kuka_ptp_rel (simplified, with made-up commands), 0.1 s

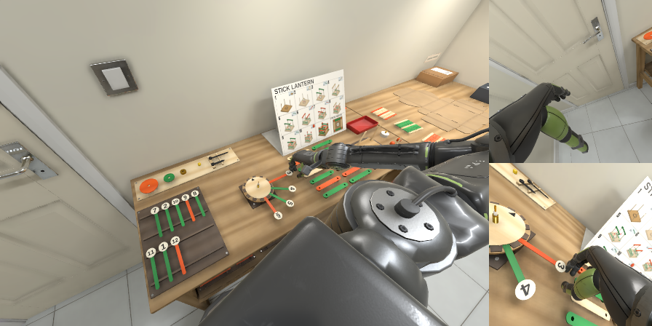R joints 88 111 -126 113 35 -21 51, 293 -523 26, 6 -1 -100, 97 -22 6, 18, tips 15 30 124, 24 63 126, 6 63 125, -10 40 66, -22 39 59. L joints -24 74 69 113 86 -100 8, 323 491 345, 0 0 -100, -100 0 0, 96, tips 15 12 123, 21 -106 124, 4 -106 125, -13 -107 122, -28 -104 102. Torso joints 444. Base. Head -41 48. Camera 79 -53 605, 51 -44 -74, -66 -75 0

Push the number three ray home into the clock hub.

R: PTP_REL {A1 -0.04, A2 -0.02, A3 0.02, A4 0.00, A5 -0.05, A6 0.01, A7 0.07}
R: GRIP(17.9)
